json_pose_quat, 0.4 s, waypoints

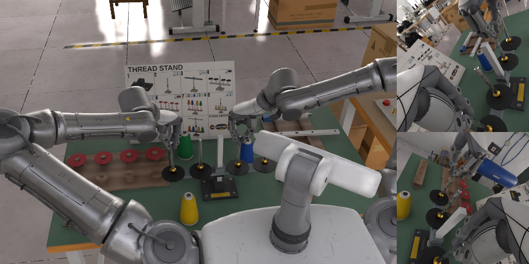R 555 -28 224, -1 -1 -100, 45 89 -2, 0, tips 18 44 133, 26 59 135, 6 55 134, -11 44 62. L 553 190 224, -1 1 -100, -72 70 1, 0, tips 17 -44 133, 25 -56 135, 6 -60 135, -11 -46 60. Base. Camera -358 210 1028, 76 -9 -64, -12 -99 -1
{"right": {"position": [0.555, -0.028, 0.224], "rotation": [0.003, -0.229, -0.973, 0.008], "gripper": 0.000, "thumb": [0.018, 0.044, 0.133], "index": [0.026, 0.059, 0.135], "middle": [0.006, 0.055, 0.134], "ring": [-0.011, 0.044, 0.062]}, "left": {"position": [0.553, 0.190, 0.224], "rotation": [0.001, 0.388, -0.921, -0.008], "gripper": 0.000, "thumb": [0.017, -0.044, 0.133], "index": [0.025, -0.056, 0.135], "middle": [0.006, -0.060, 0.135], "ring": [-0.011, -0.046, 0.060]}, "base": [0.000, 0.000, 0.000]}

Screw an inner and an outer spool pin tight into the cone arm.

{"right": {"position": [0.553, -0.025, 0.224], "rotation": [-0.001, -0.534, -0.846, 0.003], "gripper": 0.001, "thumb": [0.018, 0.052, 0.130], "index": [0.024, 0.053, 0.133], "middle": [0.006, 0.052, 0.133], "ring": [-0.011, 0.045, 0.061]}, "left": {"position": [0.556, 0.190, 0.224], "rotation": [0.003, 0.067, -0.998, -0.005], "thumb": [0.019, -0.053, 0.130], "index": [0.025, -0.053, 0.134], "middle": [0.006, -0.054, 0.133], "ring": [-0.011, -0.045, 0.062]}, "base": [0.000, -0.001, 0.000]}
